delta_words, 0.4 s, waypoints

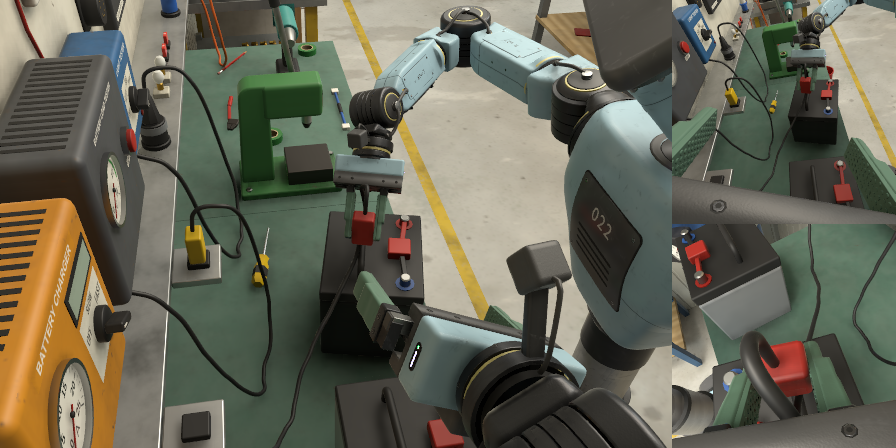R 46 660 712, -11 64 -76, -99 0 15, 35. L 80 374 315, -20 42 89, 92 38 3, 110. Camera 920, 0 67 74, 100 0 0

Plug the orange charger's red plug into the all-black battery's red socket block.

R right 64 down 20 away 31 tipaway 1 ccw 4 close 34 L right 0 tipaway 0
